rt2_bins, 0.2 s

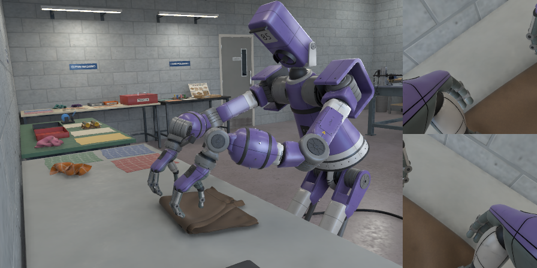R 652 -62 861, -13 8 -99, 99 3 -13, 51, tips 15 14 124, 21 80 125, 4 80 125, -13 80 122. L 662 133 862, -13 -7 -99, -98 14 12, 51, tips 14 -14 125, 21 -80 126, 4 -80 126, -13 -80 122. Base. Camera 1065 977 1257, -47 -87 -18, -88 48 -5

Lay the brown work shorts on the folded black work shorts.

0 130 129 126 128 128 128 118 128 128 128 128 128 128 128 128 128 128 128 128 130 128 127 128 128 128 118 128 128 128 128 128 128 128 128 128 128 128 128 128 128 128
